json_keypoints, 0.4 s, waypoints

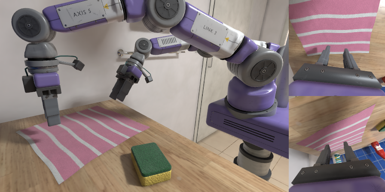R 355 468 991, -14 64 -75, -99 -2 17, 44. L 307 694 989, 0 0 -100, -100 4 0, 43. Camera -153 749 1178, 74 -60 -31, -63 -78 1
{"right": {"points": [371.2, 391.5, 1081.8, 386.1, 469.0, 986.0, 323.3, 467.9, 996.5]}, "left": {"points": [307.4, 693.9, 1109.1, 275.1, 695.1, 989.2, 338.6, 692.4, 988.9]}}

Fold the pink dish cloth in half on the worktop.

{"right": {"points": [372.1, 394.9, 1058.0, 384.7, 489.0, 977.9, 322.4, 475.7, 977.9]}, "left": {"points": [306.1, 706.8, 1101.6, 274.5, 700.2, 981.7, 336.6, 713.3, 981.4]}}
